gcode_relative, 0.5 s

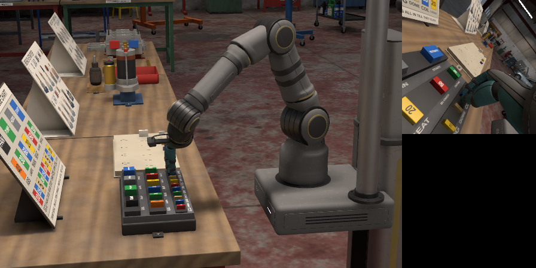R 419 36 40, 1 -8 -100, 7 -99 8, 0, tips 13 35 104, 19 48 105, 6 47 105. Base. Camera 534 1672 628, -11 -95 -29, -99 12 -1

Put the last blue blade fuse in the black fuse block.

G91 G1 X0.0 Y-0.8 Z6.8 A0.0 B0.0 C0.0 S6.4
M100 (thumb) -2.7 -26.3 10.7
M100 (index) 1.3 13.4 4.3
M100 (middle) 1.8 13.0 6.2
